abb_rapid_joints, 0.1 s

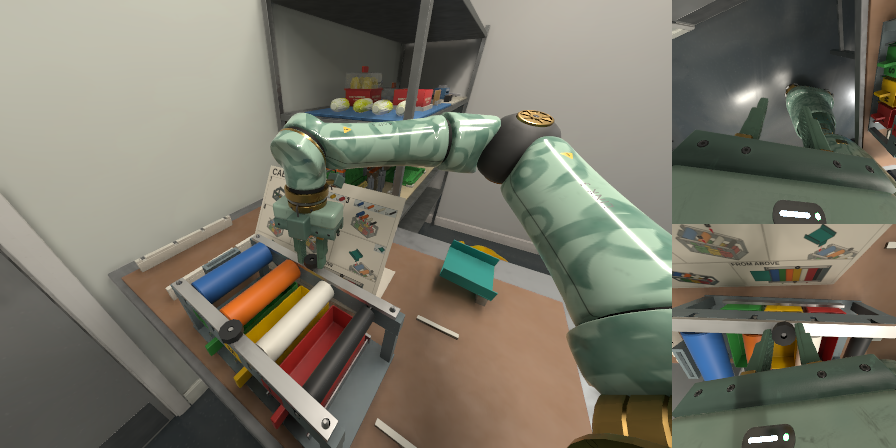R joints 124 36 -102 102 -106 106 -101, 501 -154 176, 0 1 -100, -75 -66 0, 31. L joints 134 67 -94 114 -120 138 -5, 420 326 260, -1 0 -100, -4 -100 0, 44. Torso joints 236. Base. Head -28 33. Camera 190 -42 470, 74 -39 -55, -47 -88 0
T_ROB_R: MoveAbsJ [124.3,36.0,-101.9,102.1,-105.8,105.8,-101.0], vmax, fine, tool0;
T_ROB_R: g_MoveTo 30.6;
T_ROB_L: MoveAbsJ [134.4,66.8,-94.2,113.7,-119.6,137.6,-4.6], vmax, fine, tool0;
T_ROB_L: g_MoveTo 44.0;
Set_torso [236.1];
Set_base [0.0,0.0,0.0];
Set_head [-28.0,33.1];

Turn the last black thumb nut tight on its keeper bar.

T_ROB_R: MoveAbsJ [122.8,35.9,-100.1,102.0,-107.6,107.8,-74.1], vmax, fine, tool0;
T_ROB_R: g_MoveTo 26.8;
Set_base [0.1,-0.2,0.0];
Set_head [-27.9,33.1];
